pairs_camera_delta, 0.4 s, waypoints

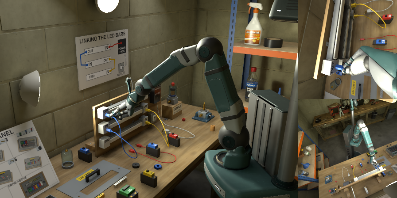R -173 79 1524, -91 39 16, 37 54 76, 0, tips 12 39 125, 16 55 126, 6 45 64. Base. Camera 822, 0 -94 -33

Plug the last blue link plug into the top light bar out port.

position x=-1 y=+0 z=+0 grip=+22 thumb thumb_x=+3 thumb_y=-17 thumb_z=-1 index index_x=-1 index_y=+18 index_z=-1 middle middle_x=+0 middle_y=-2 middle_z=+7 | base forward=+0 left=+0 turn_left=+0.0
